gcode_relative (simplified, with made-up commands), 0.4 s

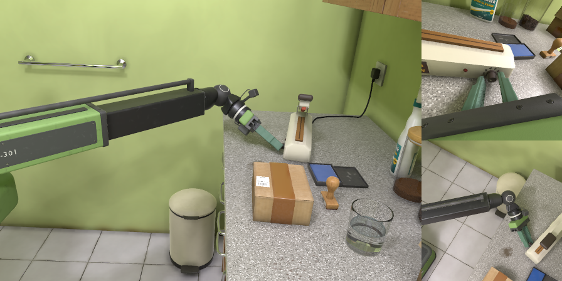R 851 459 463, 75 -44 -49, -21 -87 45, 27. Camera 639 -584 940, -1 91 -41, 100 2 4

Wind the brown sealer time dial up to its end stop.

G91 G1 X-0.1 Y0.3 Z1.5 A-6.8 B5.0 C-2.5 S0.4
